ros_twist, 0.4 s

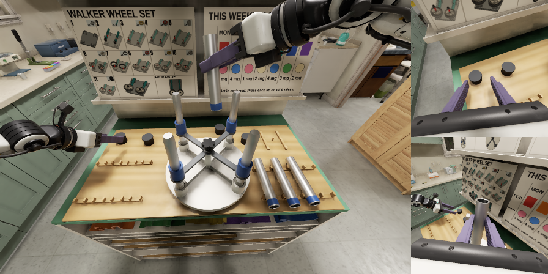R 536 -36 369, 60 62 -51, 67 -74 -11, 31. L 594 357 79, 69 -17 -70, -24 -97 0, 64. Base. Head -3 44. Camera 152 -4 493, 72 -4 -69, -5 -100 0

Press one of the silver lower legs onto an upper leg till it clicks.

right_twist: {linear: {x: 0.051, y: 0.184, z: 0.087}, angular: {x: 0.23, y: -0.47, z: 0.22}}
right_gripper: {position: 0.021}
left_twist: {linear: {x: 0.026, y: 0.019, z: -0.030}, angular: {x: -0.02, y: -0.01, z: 0.14}}
left_gripper: {position: 0.064}
cmd_vel: {linear: {x: 0.000, y: 0.000}, angular: {z: 0.000}}
head: {pan: 0.00, tilt: 0.00}
